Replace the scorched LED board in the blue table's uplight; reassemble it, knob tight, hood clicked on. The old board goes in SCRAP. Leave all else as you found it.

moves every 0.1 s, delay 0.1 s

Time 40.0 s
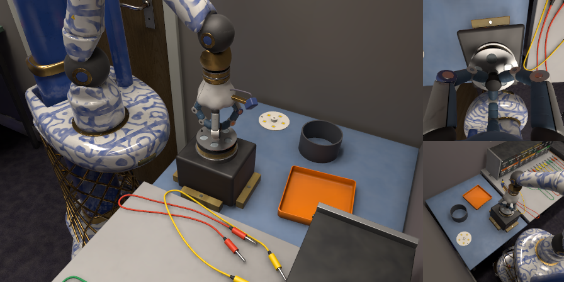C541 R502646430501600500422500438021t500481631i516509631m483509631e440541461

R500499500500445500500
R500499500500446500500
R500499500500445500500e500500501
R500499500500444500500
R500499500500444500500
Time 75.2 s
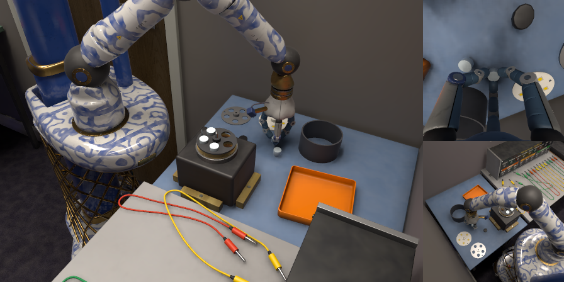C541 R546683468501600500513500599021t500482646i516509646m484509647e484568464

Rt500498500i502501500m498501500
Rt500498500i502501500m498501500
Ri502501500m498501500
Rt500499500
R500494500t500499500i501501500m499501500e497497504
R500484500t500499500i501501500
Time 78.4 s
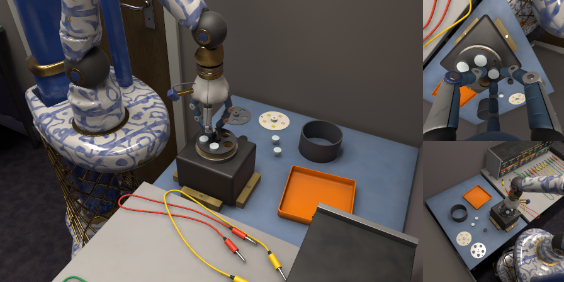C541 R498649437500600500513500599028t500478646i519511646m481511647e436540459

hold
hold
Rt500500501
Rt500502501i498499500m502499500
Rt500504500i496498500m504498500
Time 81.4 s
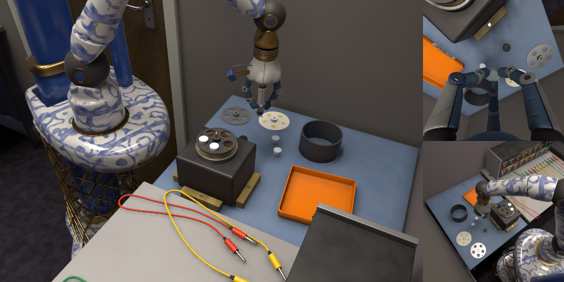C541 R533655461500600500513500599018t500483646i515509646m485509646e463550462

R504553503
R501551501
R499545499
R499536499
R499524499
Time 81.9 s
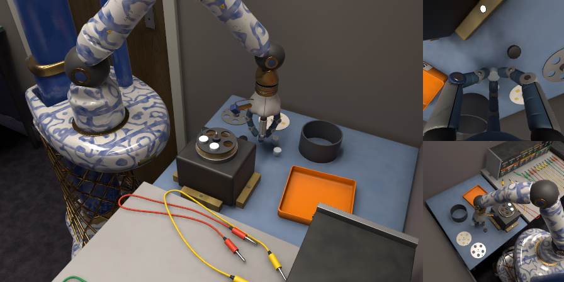C541 R534680462500600500513500599018t500483646i515509646m485509646e476560462

R499514500
R500505500
hold
hold
Rt500504498i494497497m506497497
Rt500501499i498499499m502499499
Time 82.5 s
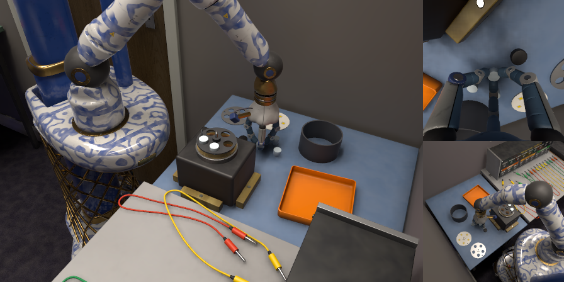C541 R534683462500600500513500599021t500482646i517509646m484509646e478562461

Rt500499500i501500500m499500500
Rt500499500i501501500m499501500
Rt500498500i502501500m498501500
Rt500498500i502501500m498501500
Rt500497500i502501500m498501500
Rm498501500
R500498500i501501500e499499504
R500490500m499501500
R500479500500499500500
R499464499500498500500t500499500
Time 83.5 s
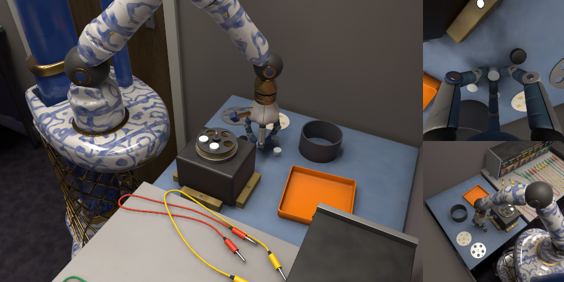C541 R534681462500600500513500599027t500478646i519511646m481511646e475560462

R499453499500496500500
R498448498500495500500
R496448495500494500500
R492449489500494501500
R486452483500494501500
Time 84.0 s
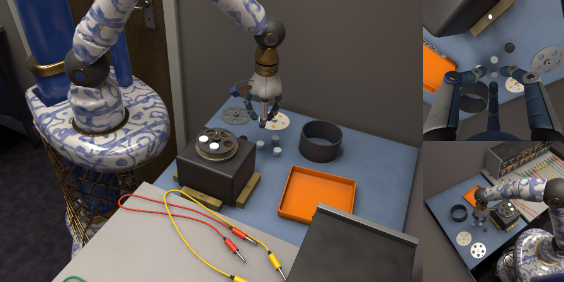C541 R533655460501600500504500600028t500478646i519511646m481511646e461549461

R479460476500494501500
R473468469500494500500
R469480463500495500500
R467491461500495501500
R466497459500494501500
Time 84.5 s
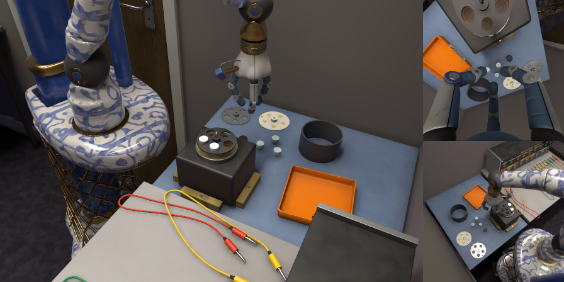C541 R519639445502600500494500600028t500478646i519511646m481511646e445542458

R465500459500494501500
R465503460500494501500
R468507463500495501500
R477512474500496500500
R487516485499496500500
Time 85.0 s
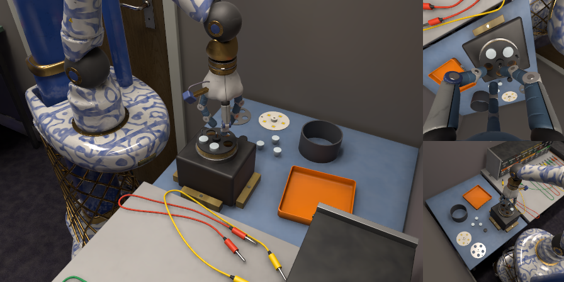C541 R502640424501600501484500599028t500478646i519511646m481511646e437540456

R495511494
hold
hold
hold
hold
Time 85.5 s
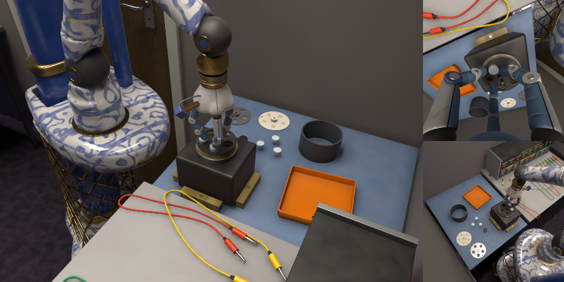C541 R500644422501600500481501598028t500478646i519511646m481511646e438541455

R500507500
R500513500
R500515500
R500512500
R499506500
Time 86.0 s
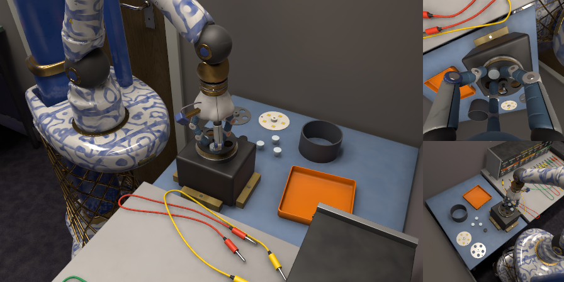C541 R500650422501600500481500598028t500478646i519511646m481511646e440541454

hold
hold
R500500500
Rt500502500i498499500m502499500
Rt500504500i496498500m504498500
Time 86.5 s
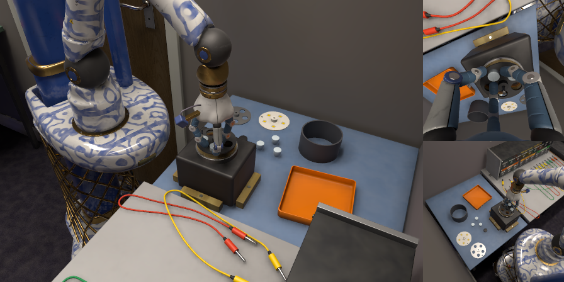C541 R500650422501600500481501598028t500478646i519511646m481511646e441541453

Rt500504500
Rt500504500i496498500m504497500
Rt500504500i496498500m504497500
Rt500501500i499499500m501499500
Rt500503498i495497497m505497497
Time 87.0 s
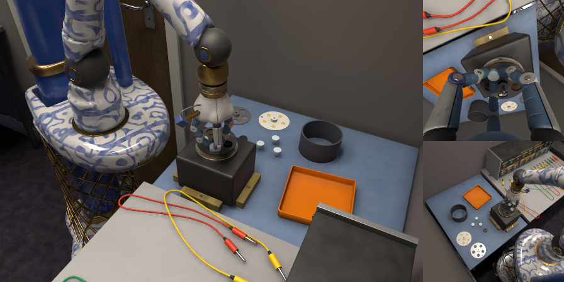C541 R500650422501600500481501598020t500482647i516509647m485509647e440541453

Rt500506497i491495495m509495495
hold
Ri492496496m508496496
hold
hold
R500491500
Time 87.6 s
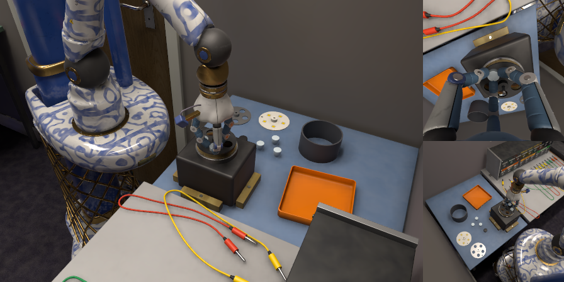C541 R500650422501600500481501598018t500482646i515508646m485508646e441542453

R501482502
R506474509
R512471518
R521478531
R527490541
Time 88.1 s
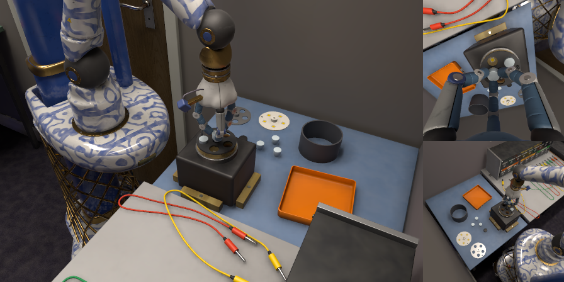C541 R503639427501600499481501598018t500482646i515508646m485508646e437540457

R530498546
R530500546e518504508
R530500546
R530503546
R528509544
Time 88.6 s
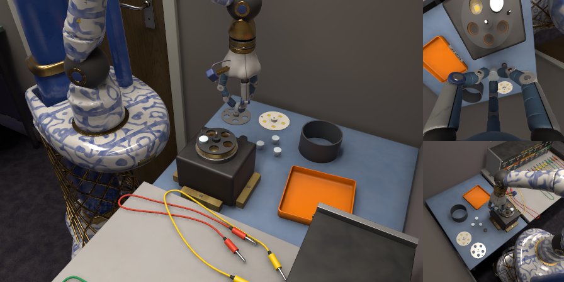C541 R519638452500600499481501598018t500482646i515508646m485508646e447543461

R527516543
R525526538
R521536532
R515545524
R510550516
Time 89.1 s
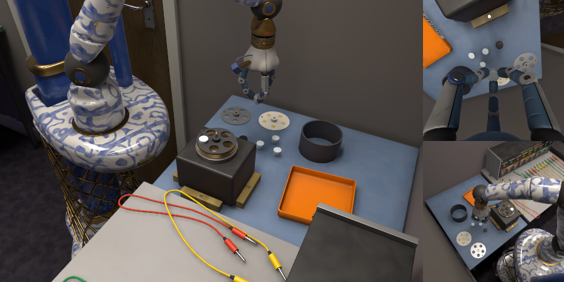C541 R532651472500600500481500598018t500483646i515508646m485508646e463550465

R505553508
R502553503
R500547500
R499539499e519516504
R500526499
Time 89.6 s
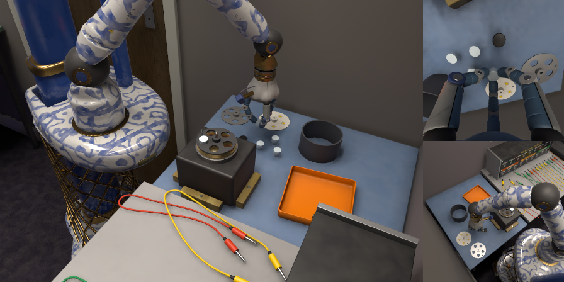C541 R534677475500600500481500598018t500483646i515508646m485508646e476560466

R500515499
R500506499
hold
hold
Rt500503499i496498499m504498499
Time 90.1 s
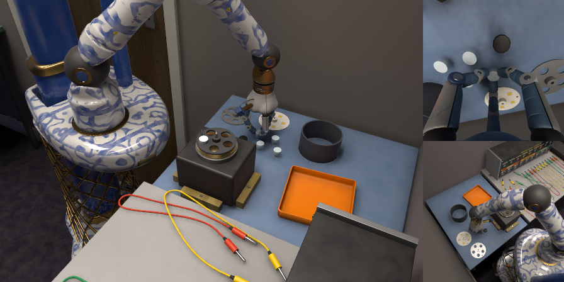C541 R534683475501600500481500598018t500483646i515508646m486508646e478562466

Rt500501500i499500500m501500500
Rt500499500i501500500m499500500
R499501500t500498500i501501500m499501500
Rt500497500i502501500m498501500
Ri502501500
hold
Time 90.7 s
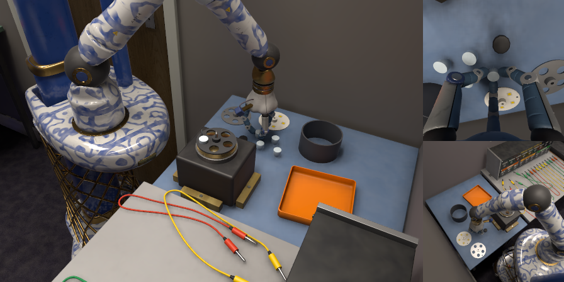C541 R534683475501600500481500598024t500479646i517510647m483510647e478562466

Rt500499500i502501500m498501500
hold
Rt500499500
R500494500m499501500
R500485500
R500473500500499500500
R500460500500498500500
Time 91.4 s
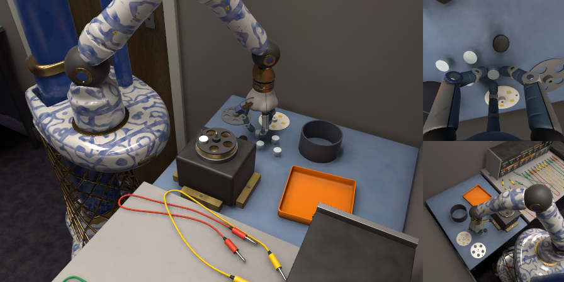C541 R534679475501600500481500598028t500478647i519511647m481511647e475559466

R499451498500496500500
R497448496500495501500
R494449492500495501500
R489451487500496500500
R483457480500496500500
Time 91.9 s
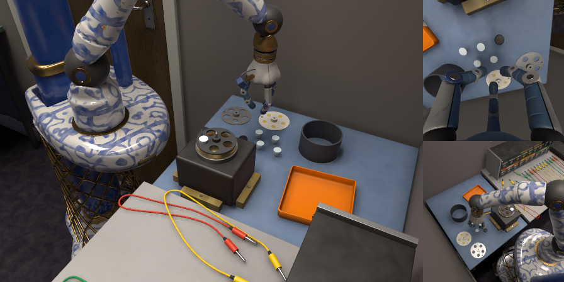C541 R532654473501600500474500596028t500478647i519511647m481511647e460549463

R477464474500495501500
R472473468500495501500
R468483464500495501500
R466491462500495501500
R466496460500495501500
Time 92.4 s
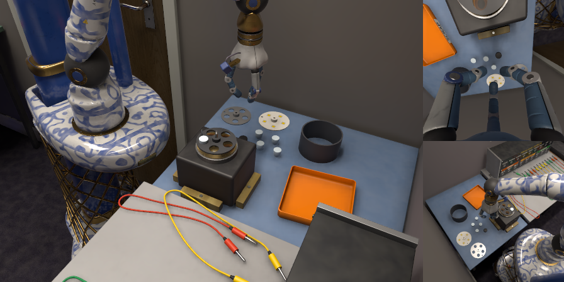C541 R518639457501600500465500594028t500478647i519511647m481511647e443541460

R465499460500496501500
R465500461500496501500
R466502461499495501500
R467505462499495500500
R473510470500496500500
